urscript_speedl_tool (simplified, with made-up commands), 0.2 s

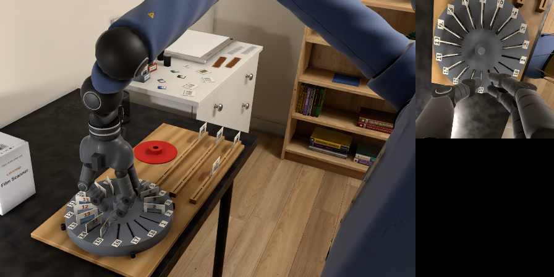R -168 596 727, 2 100 0, 97 -2 -26, 11, tips 0 -17 177, 15 16 178, -15 16 178. Camera 700, 3 50 87, 100 -7 0

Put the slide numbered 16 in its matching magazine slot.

speedl(in_tool([0.190, 0.073, -0.026, 0.02, -0.01, 0.08]), a=5)
rq_move(237)
set_thumb([0.000, 0.000, 0.000])
set_index([0.000, 0.000, 0.000])
set_middle([0.000, 0.000, 0.000])
